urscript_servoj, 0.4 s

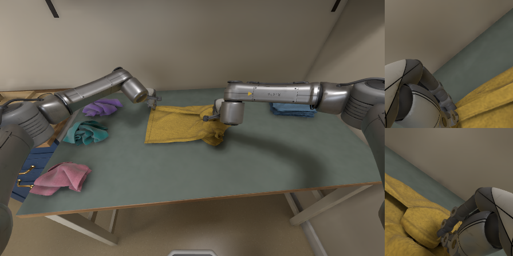R joints 75 48 -81 99 -152 64 -93, 711 -117 825, 29 0 -96, 96 0 29, 0, tips 20 57 130, 28 65 137, 5 49 130, -11 53 131. L joints 64 46 -62 70 -134 50 -133, 808 205 809, 15 0 -99, -99 1 -15, 0, tips 18 -49 131, 20 -63 135, 5 -59 134, -11 -56 131. Torso joints 646. Base. Head 0 46. Camera 138 0 1346, 69 0 -72, 0 -100 0
servoj([1.3127, 0.8339, -1.4149, 1.7344, -2.6484, 1.1204, -1.6239]) # right
rq_move(255) # right
set_thumb([0.020, 0.057, 0.130]) # right
set_index([0.028, 0.065, 0.137]) # right
set_middle([0.005, 0.049, 0.130]) # right
set_ring([-0.011, 0.053, 0.131]) # right
servoj([1.1236, 0.7987, -1.0746, 1.2232, -2.3387, 0.8811, -2.3244]) # left
rq_move(255) # left
set_thumb([0.018, -0.049, 0.131]) # left
set_index([0.020, -0.063, 0.135]) # left
set_middle([0.005, -0.059, 0.134]) # left
set_ring([-0.011, -0.056, 0.131]) # left
set_torso([0.646])
set_base([0.000, 0.000, 0.0000])
set_head([0.0012, 0.8010])

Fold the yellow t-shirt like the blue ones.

servoj([1.3067, 0.8418, -1.4105, 1.7668, -2.6647, 1.1441, -1.5980]) # right
rq_move(237) # right
set_thumb([0.017, 0.037, 0.135]) # right
set_index([0.025, 0.060, 0.135]) # right
set_middle([0.006, 0.062, 0.135]) # right
set_ring([-0.011, 0.062, 0.131]) # right
servoj([1.1133, 0.8156, -1.0771, 1.2673, -2.3549, 0.8939, -2.2950]) # left
rq_move(219) # left
set_thumb([0.015, -0.034, 0.135]) # left
set_index([0.025, -0.066, 0.135]) # left
set_middle([0.006, -0.066, 0.135]) # left
set_ring([-0.011, -0.066, 0.131]) # left
set_base([0.000, 0.000, 0.0002])
